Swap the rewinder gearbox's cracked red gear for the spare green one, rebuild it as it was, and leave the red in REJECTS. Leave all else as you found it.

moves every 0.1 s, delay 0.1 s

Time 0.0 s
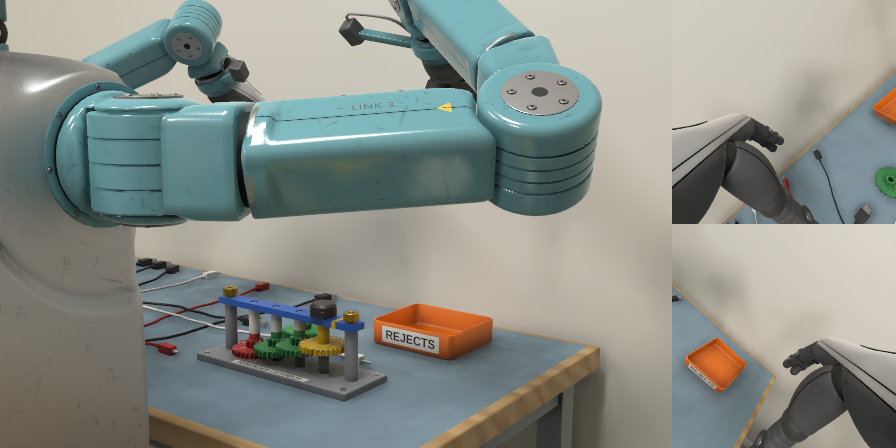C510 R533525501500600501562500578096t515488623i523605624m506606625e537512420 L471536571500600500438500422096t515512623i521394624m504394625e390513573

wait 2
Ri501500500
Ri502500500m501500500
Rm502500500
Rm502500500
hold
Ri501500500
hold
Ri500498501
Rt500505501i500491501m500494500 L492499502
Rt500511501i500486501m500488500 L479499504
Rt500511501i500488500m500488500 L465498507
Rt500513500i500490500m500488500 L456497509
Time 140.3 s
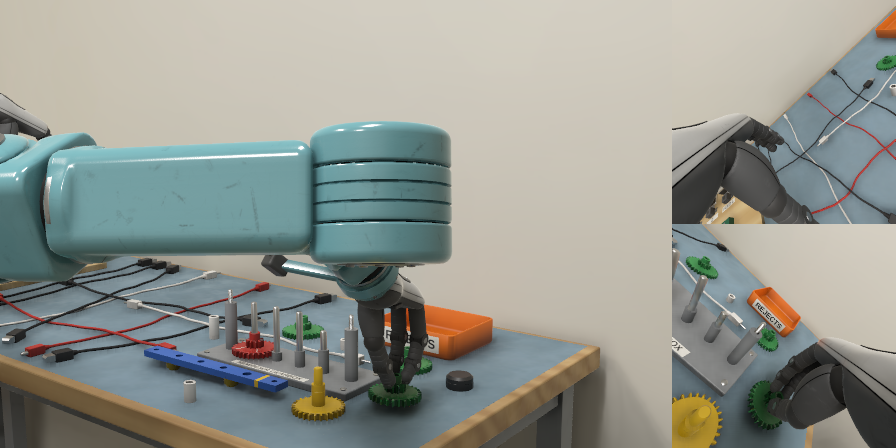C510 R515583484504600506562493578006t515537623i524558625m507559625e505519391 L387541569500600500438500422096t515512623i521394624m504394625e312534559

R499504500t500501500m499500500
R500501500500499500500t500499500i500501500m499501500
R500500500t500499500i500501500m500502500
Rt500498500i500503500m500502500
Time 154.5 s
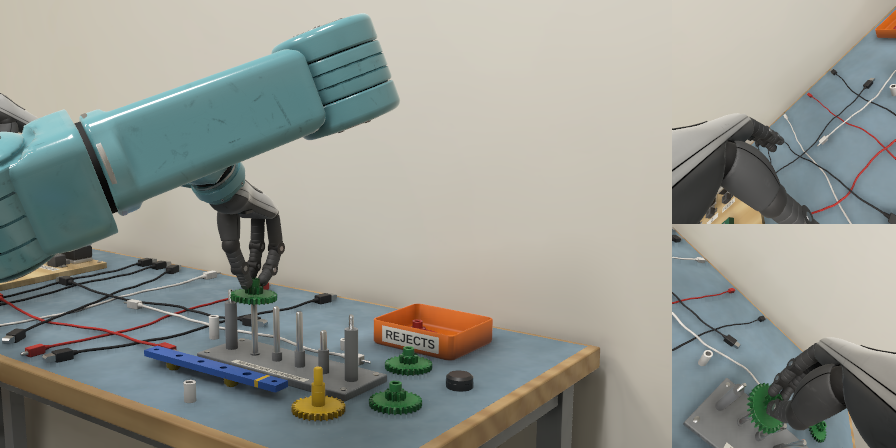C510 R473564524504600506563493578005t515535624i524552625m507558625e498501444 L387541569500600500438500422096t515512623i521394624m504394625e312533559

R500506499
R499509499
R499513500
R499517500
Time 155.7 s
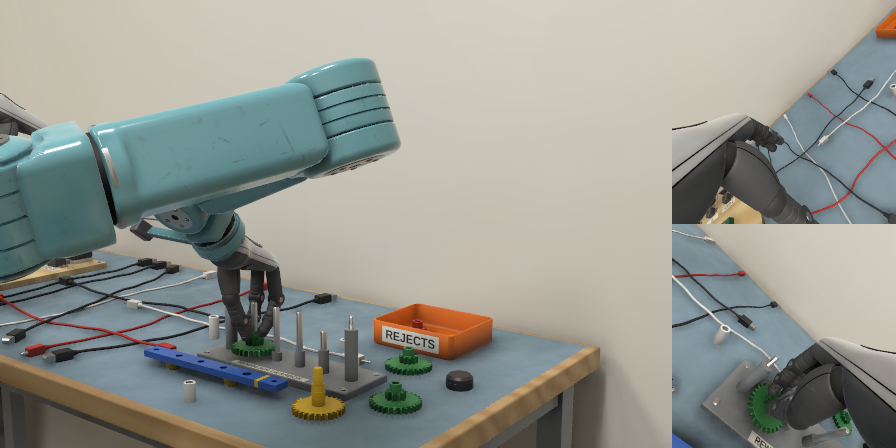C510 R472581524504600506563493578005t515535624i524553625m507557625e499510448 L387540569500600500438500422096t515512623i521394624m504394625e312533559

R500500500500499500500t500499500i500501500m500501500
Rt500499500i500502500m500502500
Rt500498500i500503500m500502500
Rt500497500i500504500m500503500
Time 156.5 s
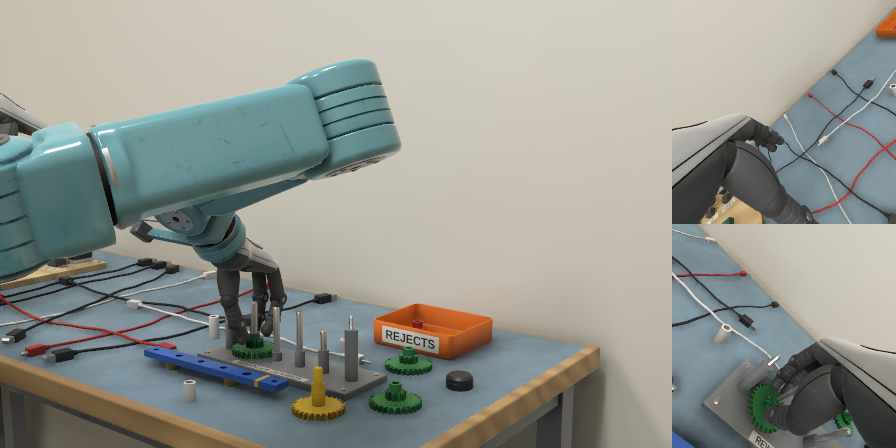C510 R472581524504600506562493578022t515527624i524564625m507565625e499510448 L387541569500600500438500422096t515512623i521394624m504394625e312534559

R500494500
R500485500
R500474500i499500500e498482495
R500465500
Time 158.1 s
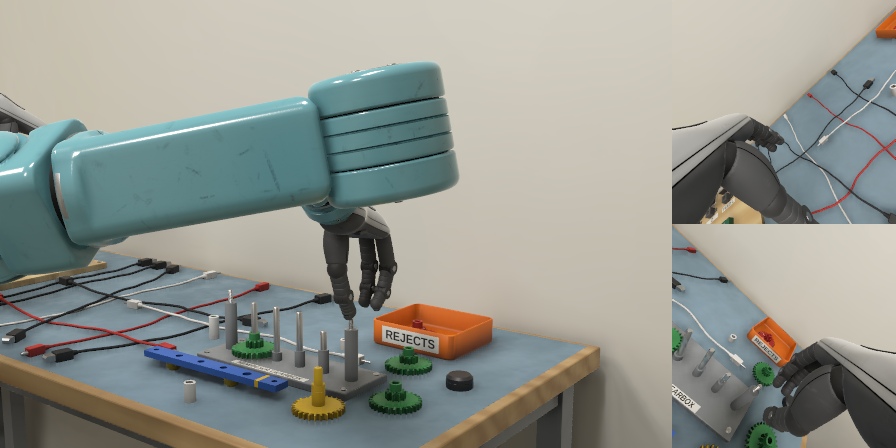C510 R508565491504600506562493578024t515527624i523566625m507567625e506511397 L387540569500600500438500422096t515512623i521394624m504394625e312533559

R515528487
R506525494
R502516498500500500500
R500507500
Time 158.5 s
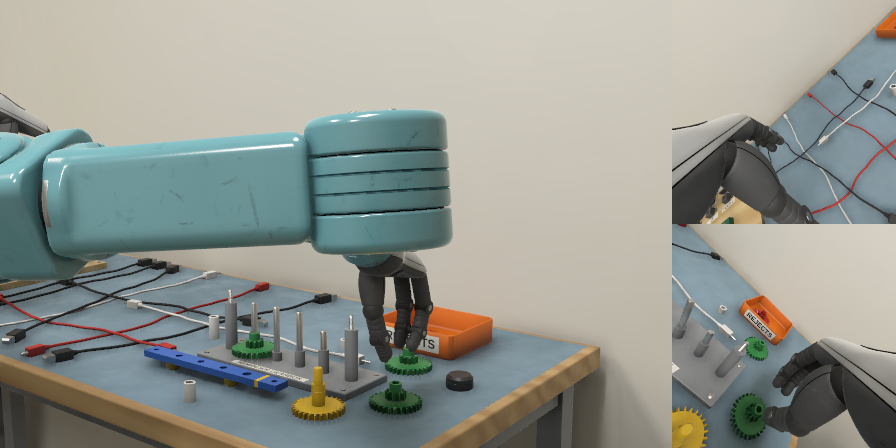C510 R515575484504600505563493577024t515527624i523566625m507567625e505517390 L387541569500600500438500422096t515512623i521394624m504394625e312533559

hold
hold
hold
R499505500
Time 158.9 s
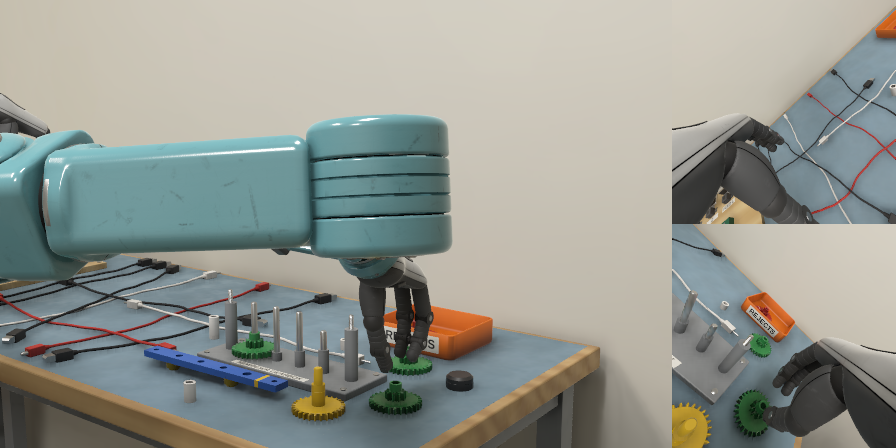C510 R515577484504600505563493577024t515527624i523566625m507567625e505518390 L387541569500600500438500422096t515512623i521394624m504394625e312533559

R499511500t500503500i500498500m500497500
R499515500t500505500i500495500m500495500e501501504
R500515500m500495500e501501504
R500512499t500504500i500495500m500494500e501500502
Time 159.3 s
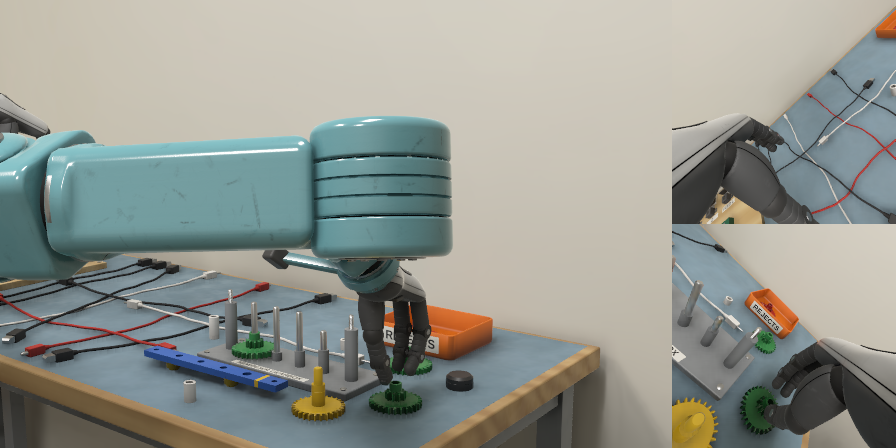C510 R515581484504600505563493577018t515530624i523563625m507563626e505518391 L387540569500600500438500422096t515512623i521394624m504394625e312533559

R500509499t500504500i500495500m500494500e500503502
Rt500504500i500495500m500494500e500503501
Rt500504500i500495500m500494500
Rt500499500i500495500m500499500
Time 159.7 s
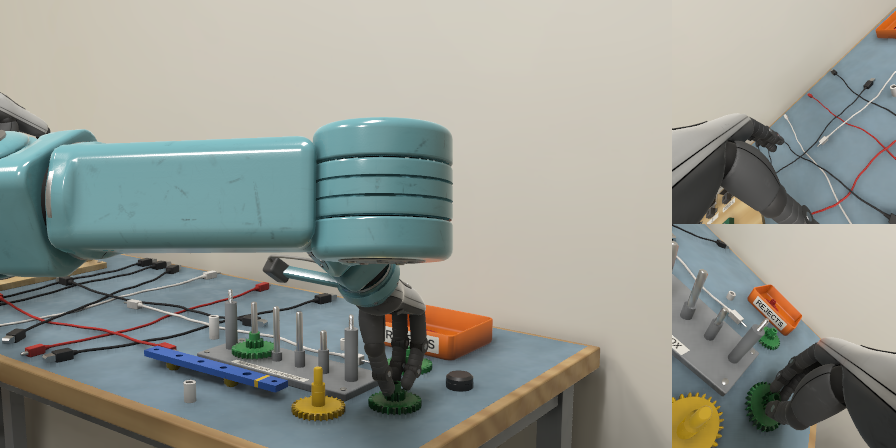C510 R515584484505600505563493577008t515534625i524558626m507557626e505519392 L387540569500600500438500422096t515512623i521394624m504394625e312533559

Rt500504498i500498499m499498498
Rt501510497i499497498m499496497
Rt501513496i499497498m499495497
Rt501510498m500496499
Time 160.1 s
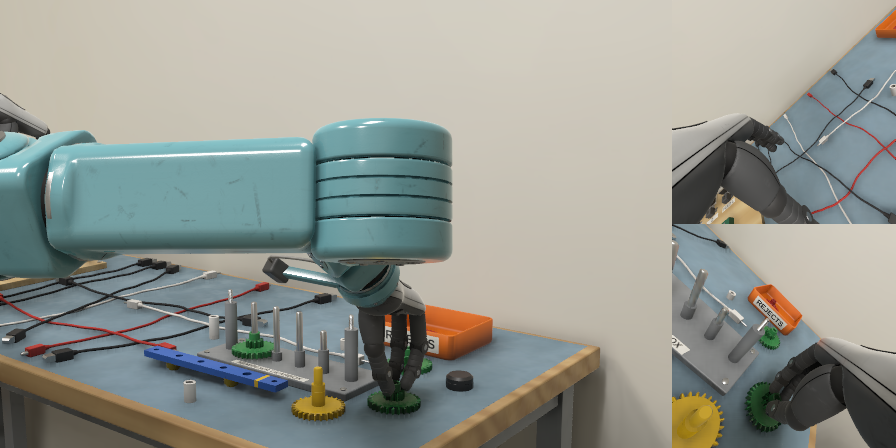C510 R515584484505600505563493577006t516535624i524557625m506556625e505519392 L387541569500600500438500422096t515512623i521394624m504394625e312533559

R500496500t500508498
R500487500500502500500i499495498
R500475500500503500500
R500463501500504500500
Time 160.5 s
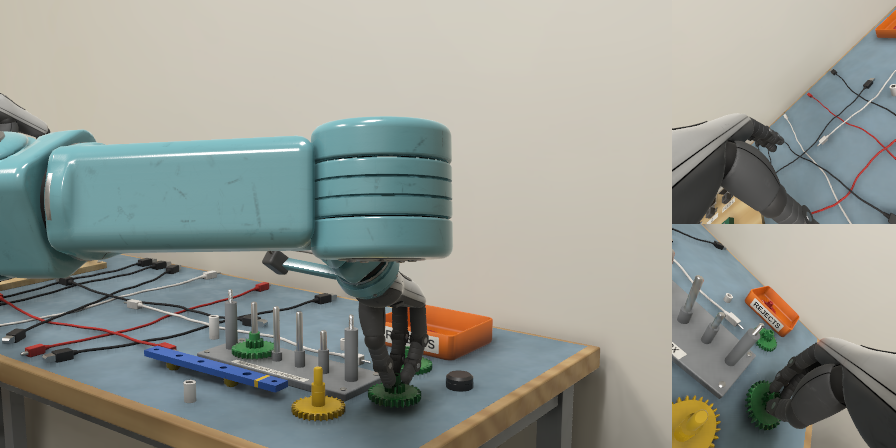C510 R515581484505600505564493576005t516536624i524557625m506555625e505519391 L387541569500600500438500422096t515512623i521394624m504394625e312533559

R496455504500504500500e499484502 Le500500501
R489452510500505500500e500477513
R479462520500505500500
R467478531500504500500
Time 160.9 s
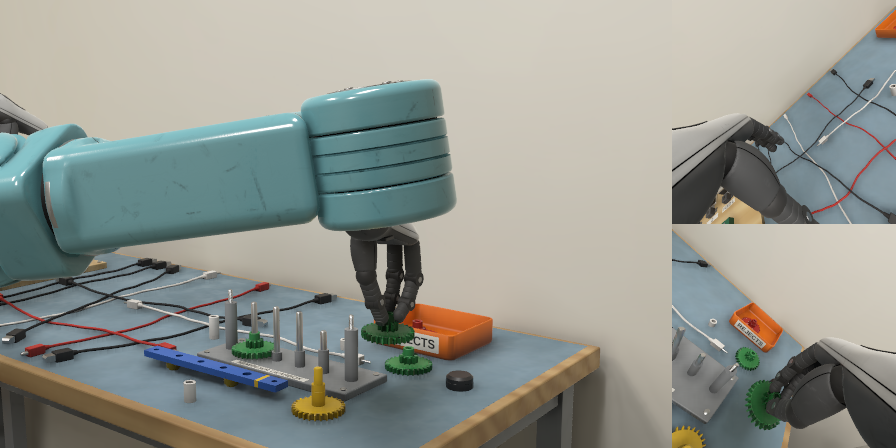C510 R512562487505600505569493572005t516536624i524557625m506555625e505512393 L387541569500600500438500422096t515512623i521394624m504394625e312533559

R460493537500504500500
R458498539500505500500
R459499539500505500500t500509497i499494498m500496498e493479561
R459499538500504501500t500510496
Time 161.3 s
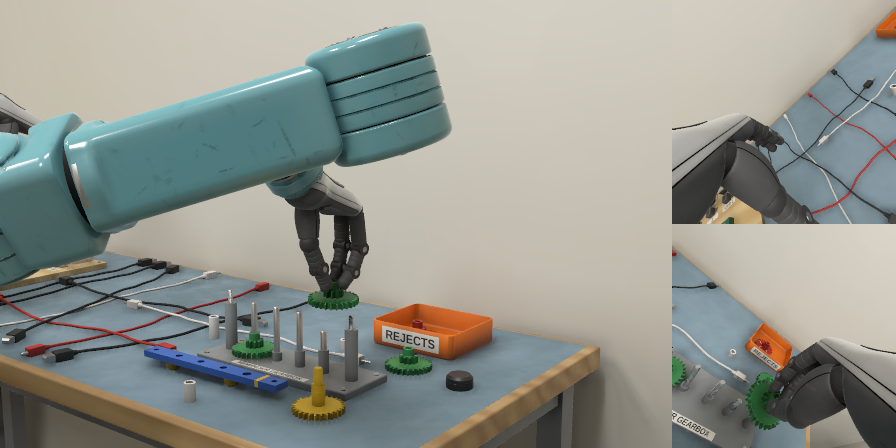C510 R496559502505600505574493567005t516536624i524557625m506555625e506504413 L387541569500600500438500422096t515512623i521394624m504394625e312533559

R463501534500504501500t500511496m500495497
R469505528500504500500i498493498
R479508520501504500500
R489512510501504500500
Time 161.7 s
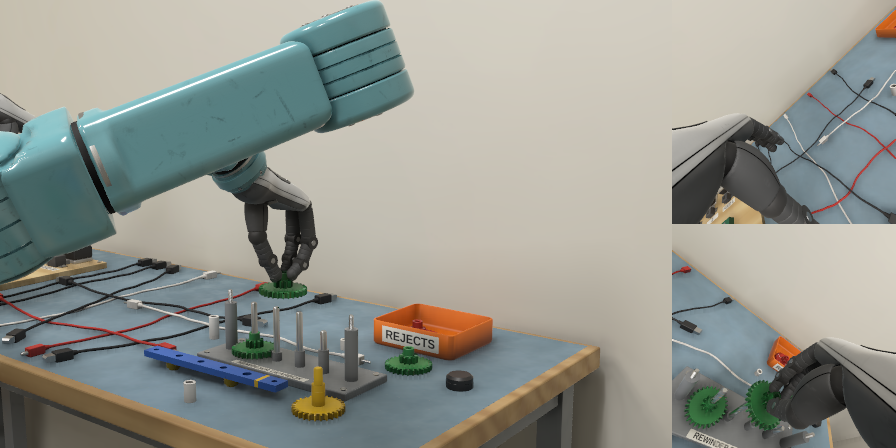C510 R481560515506600504578493563004t516537624i524557625m507554625e501499436 L387541569500600500438500422096t515512623i521394624m504394625e312533559

R497511503e497502509
R500506500500501500500
hold
hold
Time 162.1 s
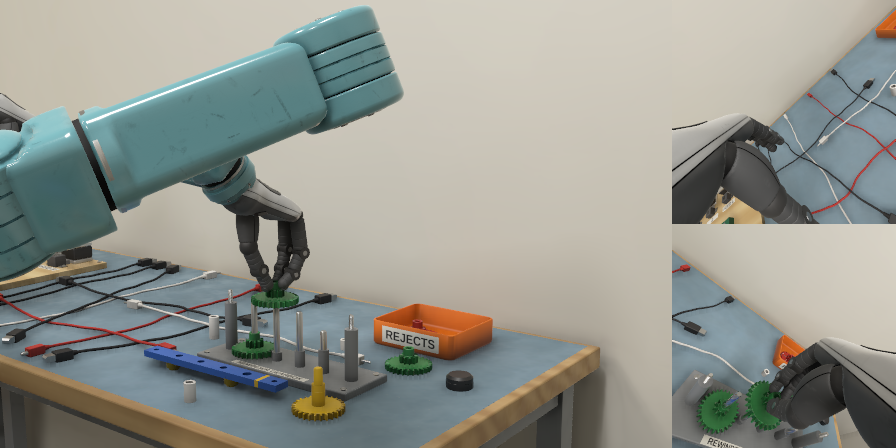C510 R480563517506600504580493560004t516537624i524557625m507554625e499499442 L387540569500600500438500422096t515512623i521394624m504394625e312533559

Rm500496498
hold
R501501500
R501502499
R501504499t499508497m499497499
R500505500t499506498i498494498m499498500
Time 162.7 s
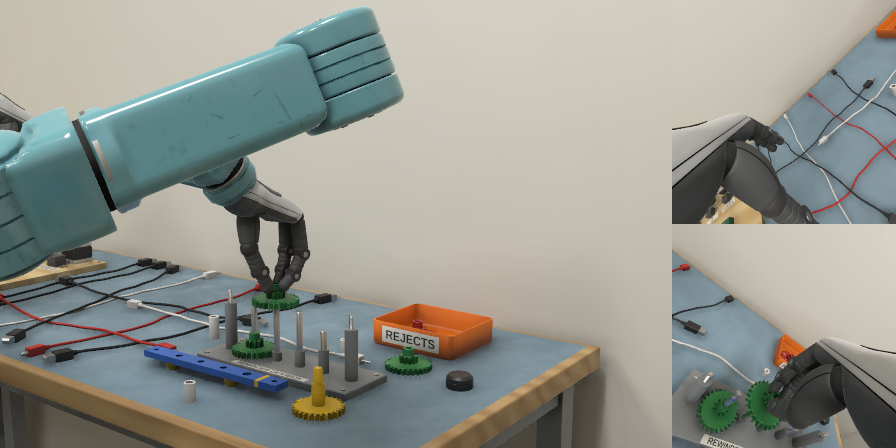C510 R480564517506600504580493560004t516537624i524557625m507555625e499500442 L387541569500600500438500422096t515512623i521394624m504394625e311533559

R500507500
R500510500i499495498m500498499
R500515500
R499519500
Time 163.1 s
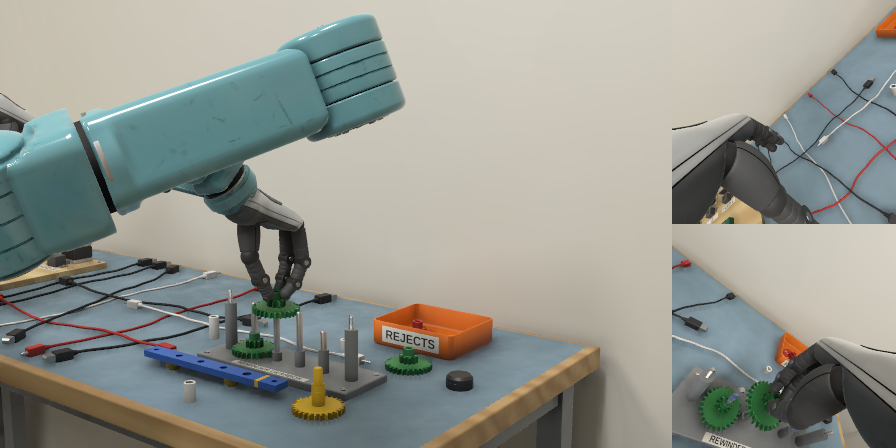C510 R480567517506600504580493560005t515536624i523557625m506555626e500501442 L387541569500600500438500422096t515512623i521394624m504394625e312533559

R499519500
R500516500
R500512500
R500508499500499500500
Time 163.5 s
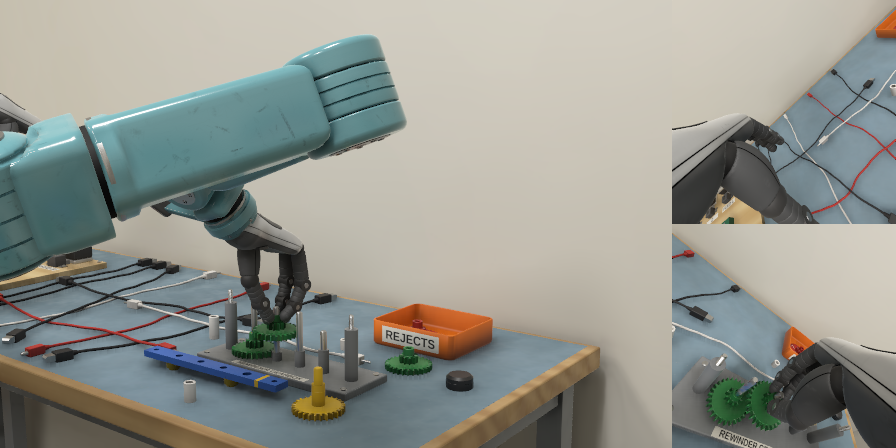C510 R480574517506600504580493560005t515536624i524557625m506555625e500506444 L387541569500600500438500422096t515512623i521394624m504394625e312533559

R500505499500492500500e503499493
R500504499500485500500
R500503499500482500500
R500503499500481500500
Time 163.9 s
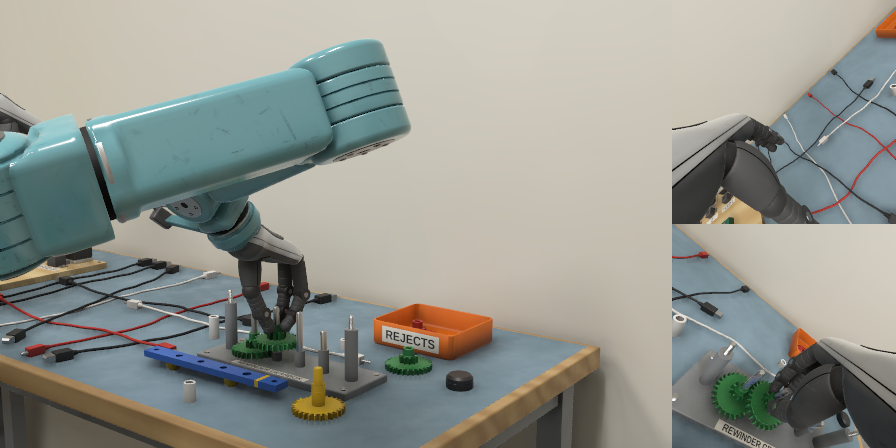C510 R480577517505600505573493568005t515536624i524557625m506555625e501506442 L387541569500600500438500422096t515512623i521394624m504394625e312533559

R500503500500480500500t500509497i498493497m500496498
R500503499500481500500t501510497
R500503499500484500500
R500503500500487500500t501508498i499494498m500497499
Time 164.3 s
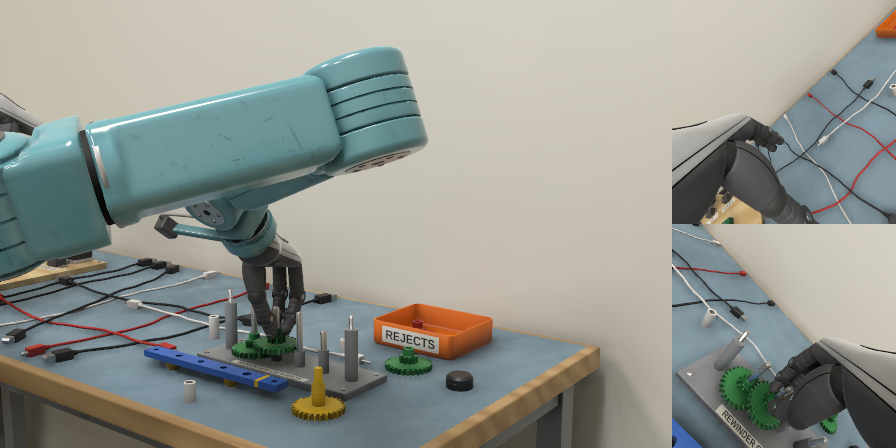C510 R480578517504600506551493586004t515537624i524557625m506555625e504508434 L387541569500600500438500422096t515512623i521394624m504394625e311533559

R499502500500492501500t500502499i500498499m500499499
Rt500499500i500501500m500501500
R500500500500499500500t500498500m500501500
Rt500498500i500501500m500502500
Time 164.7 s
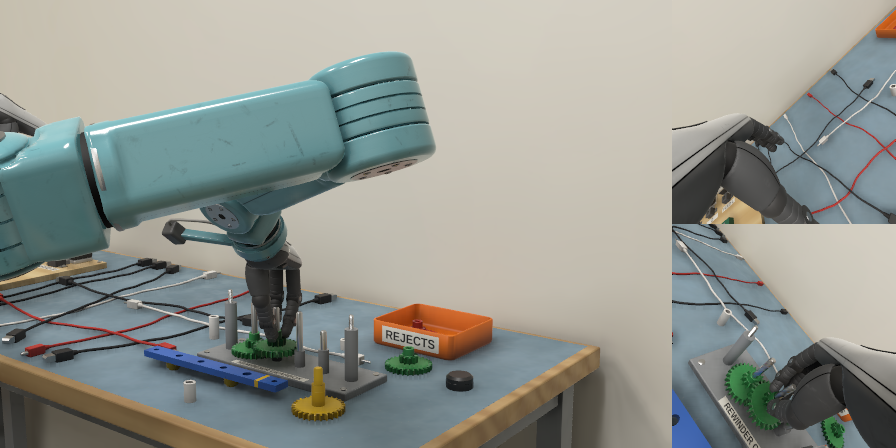C510 R480579517502600506540493591006t515536624i524558625m506556625e505509431 L387541569500600500438500422096t515512623i521394624m504394625e312533559

R500500500t500497500i500502500m500502500
Rt500494500i500506500m500508500
Rt500494500i499508500m500511500
Rt500495501i500506500m500509500
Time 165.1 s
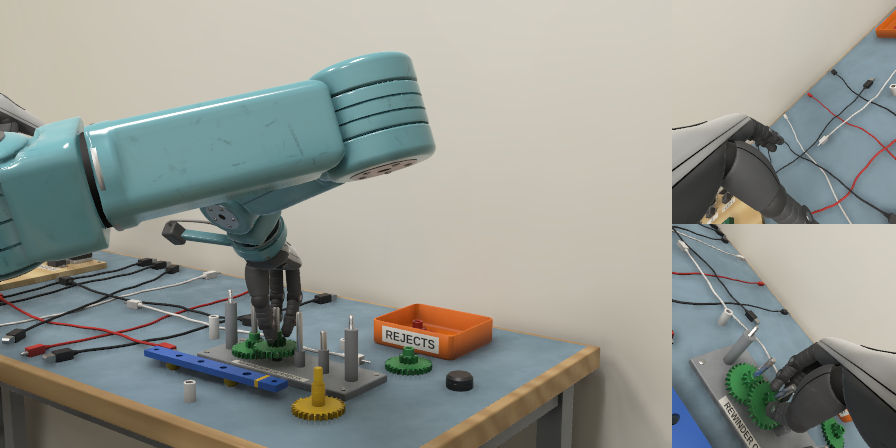C510 R480579517503600506540493592013t515532624i524561625m506560625e505509431 L387541569500600500438500422096t515512623i521394624m504394625e311533559

Rm500503500
R500496500e499495500
R500488500t500499500e498490499
R500479500e497485497
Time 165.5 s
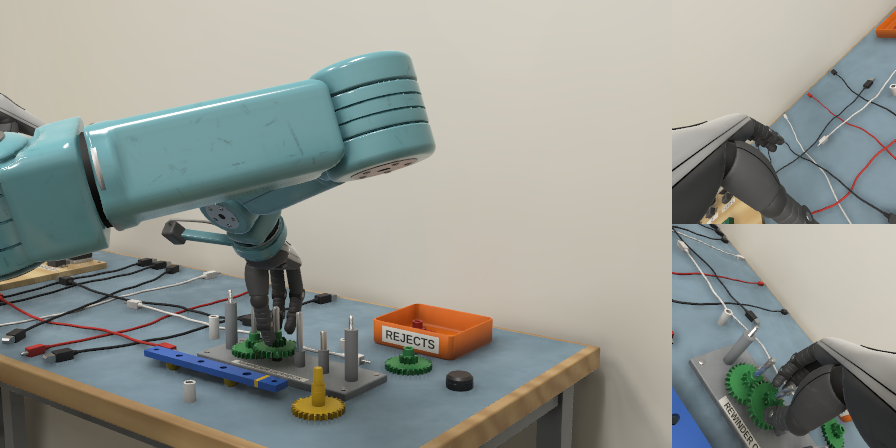C510 R480578517503600506540493592025t515527625i524567625m506567625e505508431 L387541569500600500438500422096t515512623i521394624m504394625e312533559

R500471500500501500500
R505467500500503500500
R514471499500504500500
R527482500500506500500
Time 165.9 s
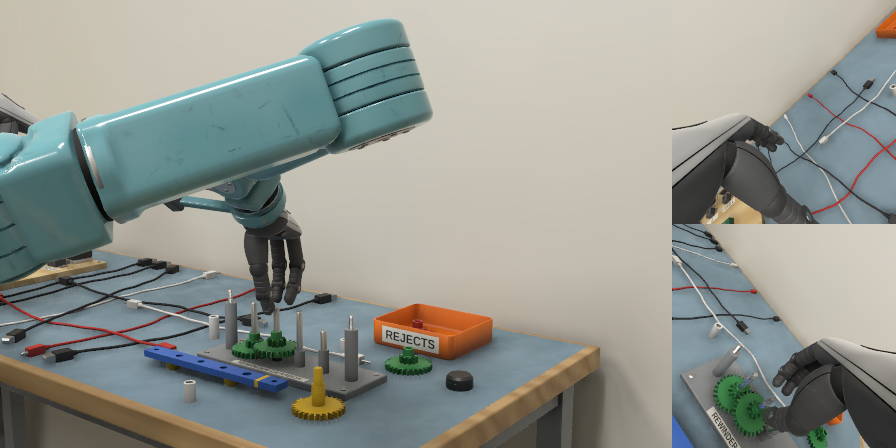C510 R481567517503600506541493591025t515527624i524567625m506567625e504502429 L387540569500600500438500422096t515512623i521394624m504394625e312533559

R539497500500507500500
R546509499500506500500
R549513499500506500500e504509491
R549512499500507500500
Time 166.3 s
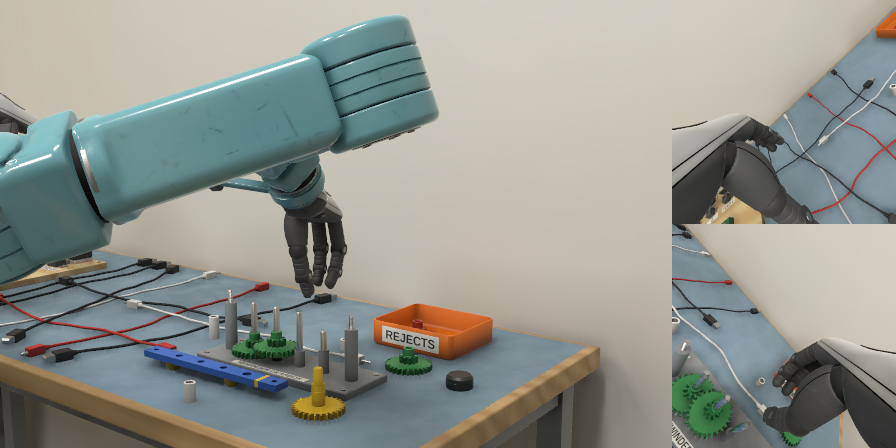C510 R495565516503600506549493587025t515527624i524567625m506567625e505503424 L387541569500600500438500422096t515512623i521394624m504394625e312533559

R548512499500507499500
R544514499500506499500
R536515499500506500500
R524516499500506500500
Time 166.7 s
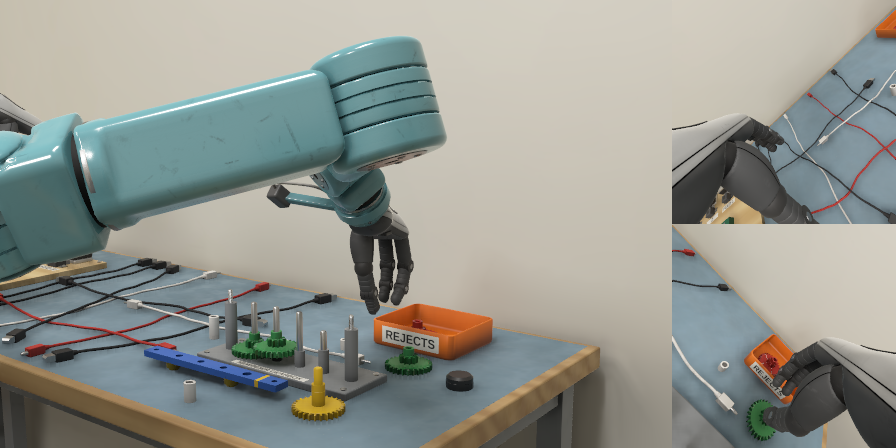C510 R515570516504600506557493582025t515527624i524567625m506567625e506507422 L387541569500600500438500422096t515512623i521394624m504394625e312533559

R511517500500505500500
R503513500500503499500
R501507500
R500501500
